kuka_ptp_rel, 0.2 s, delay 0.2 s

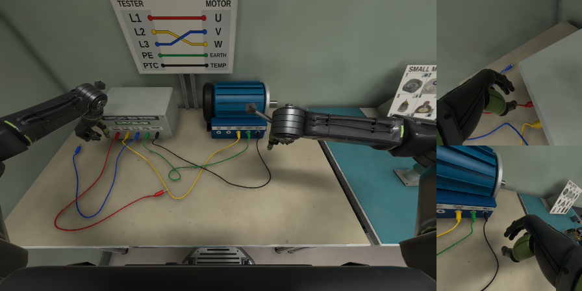R joints 85 46 -93 124 48 -99 116, 455 -194 143, 4 6 -100, 78 -62 0, 21, tips 15 28 124, 24 65 125, 6 65 125, -10 40 66, -21 39 60. L joints 79 55 -89 74 55 -92 121, 538 484 91, 10 -7 -99, 13 -99 8, 21, tips 15 -29 125, 24 -65 125, 6 -65 125, -10 -40 66, -22 -39 59. Torso joints 473. Base. Head 0 52. Camera 99 1 585, 62 0 -79, 0 -100 0

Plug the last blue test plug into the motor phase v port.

L: PTP_REL {A1 -1.88, A2 0.90, A3 0.45, A4 -6.63, A5 -1.18, A6 4.17, A7 -4.25}
